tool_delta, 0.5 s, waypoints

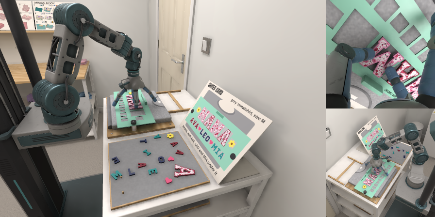R -144 432 828, 0 100 0, -29 0 96, 34, tips 0 -27 158, 112 0 148, 0 26 158, -111 0 148. Base. Camera 507, 1 49 87, 100 -2 0

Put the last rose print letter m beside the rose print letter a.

R499501505500500500485t500504499i500500500m500494498r500500500 B500500500
